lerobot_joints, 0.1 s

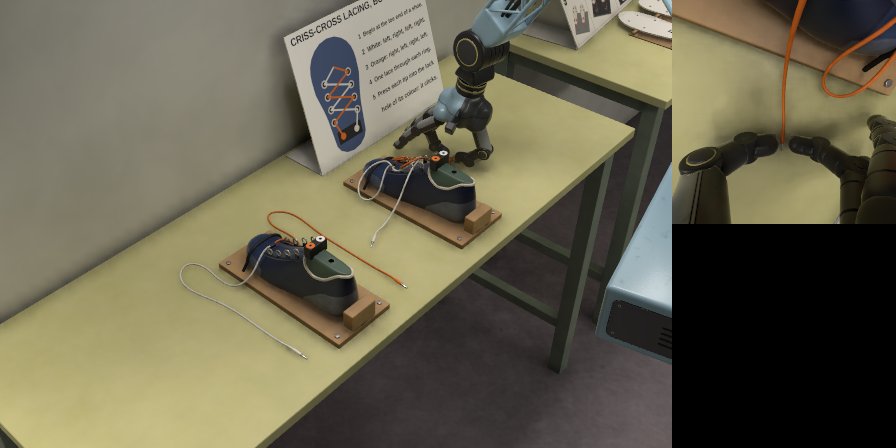R joints 54 71 20 84 -33 23 -21, 657 -468 5, 16 1 -99, 99 4 16, 12, tips 0 -19 157, 30 111 167, 0 16 159, -30 112 166. Torso joints 694. Base. Camera 60 969 1087, 41 -66 -63, -86 -52 -2
{"j1.pos": 54.1, "j2.pos": 71.5, "j3.pos": 20.4, "j4.pos": 84.2, "j5.pos": -32.5, "j6.pos": 23.1, "j7.pos": -21.0, "grip.pos": 8, "thumb_x.pos": 0.0, "thumb_y.pos": -19.2, "thumb_z.pos": 156.6, "index_x.pos": 30.3, "index_y.pos": 111.2, "index_z.pos": 166.9, "middle_x.pos": 0.0, "middle_y.pos": 15.9, "middle_z.pos": 159.5, "ring_x.pos": -30.3, "ring_y.pos": 112.5, "ring_z.pos": 166.2, "t1.pos": 693.7, "forward.pos": 0.0, "left.pos": 0.0, "turn_left.pos": 0.0}

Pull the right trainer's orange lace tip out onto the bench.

{"j1.pos": 54.1, "j2.pos": 71.5, "j3.pos": 20.4, "j4.pos": 84.3, "j5.pos": -32.5, "j6.pos": 23.1, "j7.pos": -21.1, "grip.pos": 11, "thumb_x.pos": 0.0, "thumb_y.pos": -23.6, "thumb_z.pos": 158.5, "index_x.pos": 30.3, "index_y.pos": 121.8, "index_z.pos": 159.2, "middle_x.pos": 0.0, "middle_y.pos": 16.3, "middle_z.pos": 159.5, "ring_x.pos": -30.3, "ring_y.pos": 123.5, "ring_z.pos": 158.2, "t1.pos": 693.6, "forward.pos": -0.1, "left.pos": 0.0, "turn_left.pos": 0.0}
